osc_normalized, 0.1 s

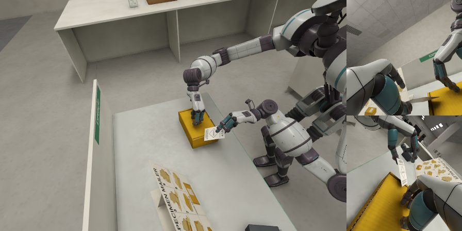R 732 6 100, 19 8 -98, -6 100 7, 28, tips 13 33 152, 30 81 154, 5 81 154. L 632 159 151, 73 11 -67, -62 -29 -73, 25, tips 21 -27 154, 22 -90 155, 9 -54 93. Base. Camera 913 740 904, -5 -70 -71, -98 15 -8

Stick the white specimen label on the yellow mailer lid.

[-0.068, -0.013, -0.001, 0.000, 0.000, 0.000, 0.47, 0.006, 0.000, 0.001, 0.000, 0.000, 0.000, 0.000, 0.000, 0.000, 0.000, 0.000, 0.000, 0.000, 0.000, 0.000, 0.49, 0.000, 0.000, 0.000, 0.000, 0.000, 0.000, 0.000, 0.000, 0.000, 0.000, 0.000, 0.000]
